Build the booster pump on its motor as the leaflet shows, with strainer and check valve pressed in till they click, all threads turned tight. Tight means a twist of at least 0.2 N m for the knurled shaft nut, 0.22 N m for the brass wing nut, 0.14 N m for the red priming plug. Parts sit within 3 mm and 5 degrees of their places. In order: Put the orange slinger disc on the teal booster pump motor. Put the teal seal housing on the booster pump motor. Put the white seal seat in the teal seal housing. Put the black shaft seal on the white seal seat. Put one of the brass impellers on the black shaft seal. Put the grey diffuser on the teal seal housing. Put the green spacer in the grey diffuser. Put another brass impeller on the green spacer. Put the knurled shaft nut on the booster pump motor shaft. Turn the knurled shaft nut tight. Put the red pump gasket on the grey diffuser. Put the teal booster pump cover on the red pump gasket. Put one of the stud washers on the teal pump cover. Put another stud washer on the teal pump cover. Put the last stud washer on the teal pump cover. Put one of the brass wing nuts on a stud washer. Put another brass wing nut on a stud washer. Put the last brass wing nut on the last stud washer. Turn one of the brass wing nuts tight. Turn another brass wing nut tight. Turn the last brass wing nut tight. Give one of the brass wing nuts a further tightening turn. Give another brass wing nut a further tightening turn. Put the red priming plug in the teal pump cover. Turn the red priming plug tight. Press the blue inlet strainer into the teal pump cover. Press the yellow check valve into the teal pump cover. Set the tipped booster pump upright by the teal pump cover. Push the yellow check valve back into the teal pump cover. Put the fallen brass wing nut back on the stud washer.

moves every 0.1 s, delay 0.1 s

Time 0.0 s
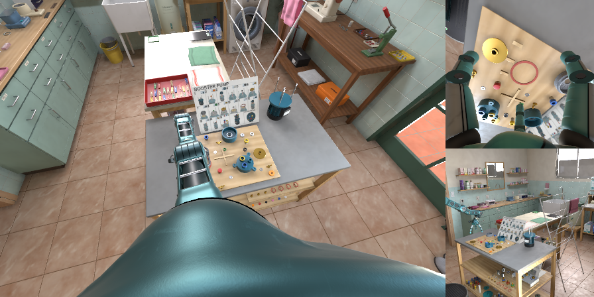C557 R459694350500600500481500598148t500416653i573542653m427542653e474611310 E489557

hold
B500500498
B500500493
B500500485
B500500478
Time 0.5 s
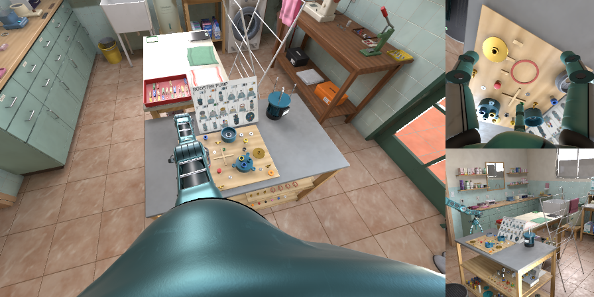C557 R459694350500600500481500598148t500416653i573542653m427542653e474611310 E489557

R501500500 B500500471
B500500464
R501500500 B500500457
B500500451
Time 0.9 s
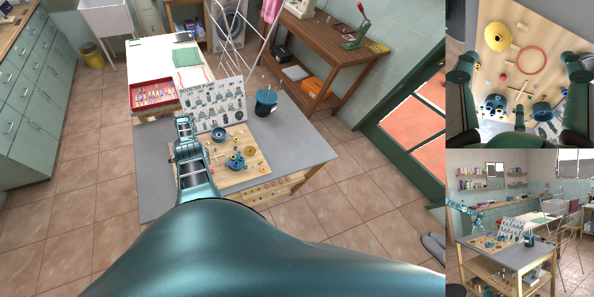C557 R459694350500600500481500598148t500416653i573542653m427542653e473612309 E489557

B500500445
R501500500 B500500440
B500500435
B500500430
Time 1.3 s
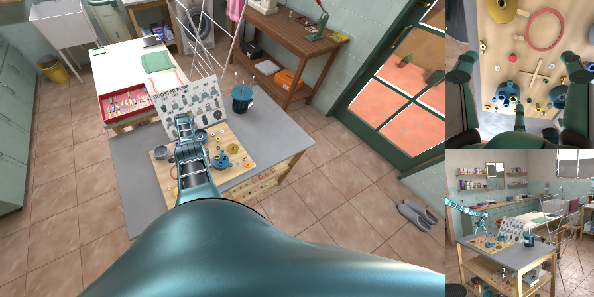C557 R459694350500600500481500598148t500416653i573542653m427542653e472612309 E489557

B500500426
B500500423
B500500420
R501500501 B500500417
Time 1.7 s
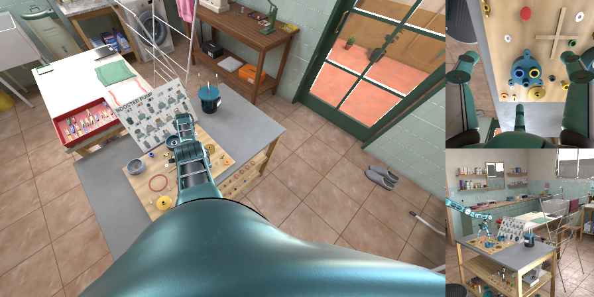C557 R459694350500600500481500598148t500416653i573542653m427542653e472612309 E489557

B500500415
B500500414
R500500499 B500500414
B500500414
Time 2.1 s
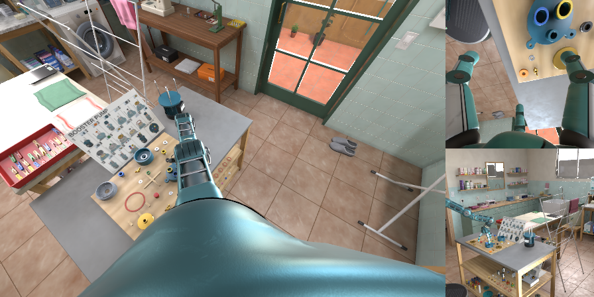C557 R459694351500600500481500598148t500416653i573542653m427542653e471611309 E489557

B500500414
B500500415
B500500418
B500500420
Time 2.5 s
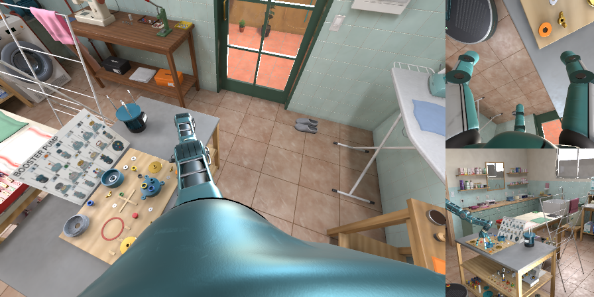C557 R459694351500600500481500598148t500416653i573542653m427542653e471611309 E489557

B500500424
B500500427
B500500432
B500500436
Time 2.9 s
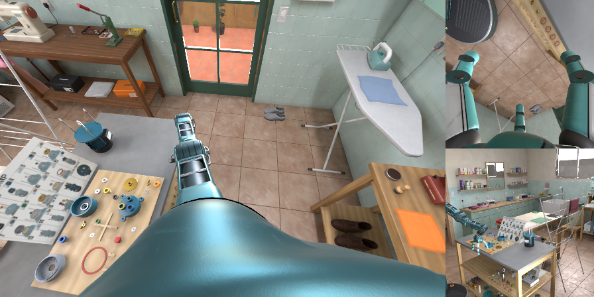C557 R459694351500600500481500598148t500416653i573542653m427542653e472611309 E489557

B500500441
B500500447
B500500454
R499500499 B500500460
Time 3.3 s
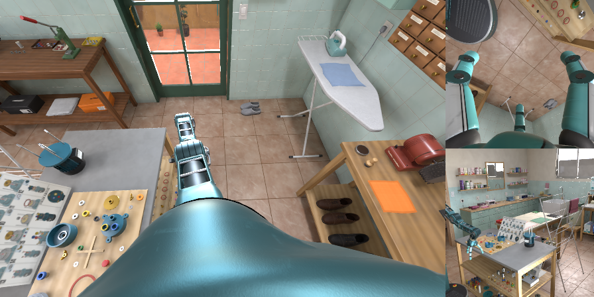C557 R459694351500600500481500598148t500416653i573542653m427542653e473611309 E489557

B500500467
B500500474
B500500481
R499499501 B500500488
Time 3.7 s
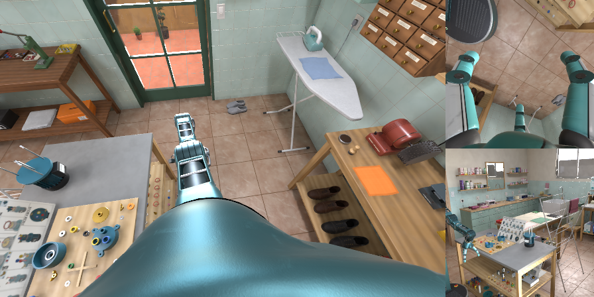C557 R459694350500600500481500598148t500416653i573542653m427542653e473612309 E489557

R498499500
B503500499
B507500501
R500501501 B513500501
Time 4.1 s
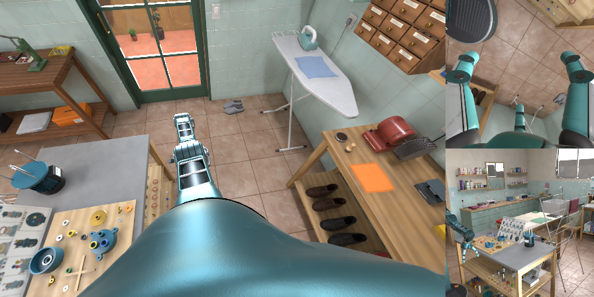C557 R458694351500600500481500598148t500416653i573542653m427542653e474612310 E489557

B519500501
B524500500
B529500500
B534500500
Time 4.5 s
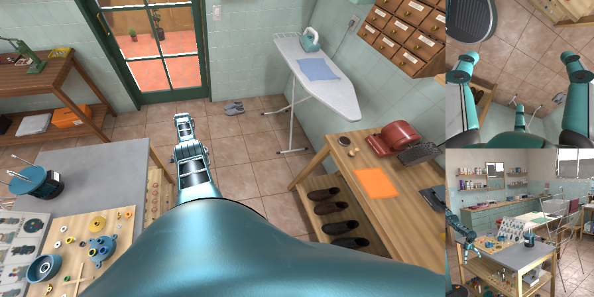C557 R459694351500600500481500598148t500416653i573542653m427542653e474611308 E489557

B540500500
B544500500
B548500500
B553500500
